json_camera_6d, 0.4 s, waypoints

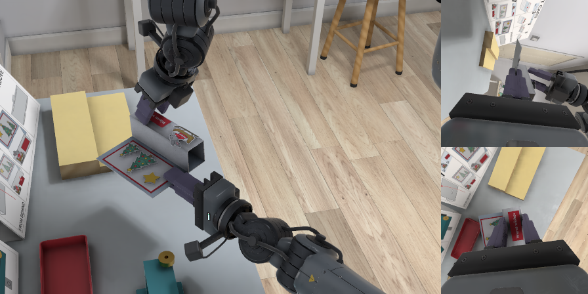R -124 -67 1143, -35 47 81, 67 -48 57, 33. L -82 54 1105, -74 -45 50, 2 -76 -65, 2. Camera 911, 2 -76 -65
{"right": {"position": [-0.124, -0.067, 1.143], "rotation": [-0.656, -0.740, 0.145, 0.667, -0.480, 0.570], "gripper": 0.033}, "left": {"position": [-0.082, 0.054, 1.105], "rotation": [-0.674, 0.471, -0.569, 0.018, -0.759, -0.650], "gripper": 0.002}}

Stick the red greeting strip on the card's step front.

{"right": {"position": [-0.122, -0.072, 1.139], "rotation": [-0.656, -0.740, 0.146, 0.667, -0.480, 0.570], "gripper": 0.039}, "left": {"position": [-0.082, 0.053, 1.105], "rotation": [-0.674, 0.472, -0.568, 0.018, -0.758, -0.651], "gripper": 0.001}}
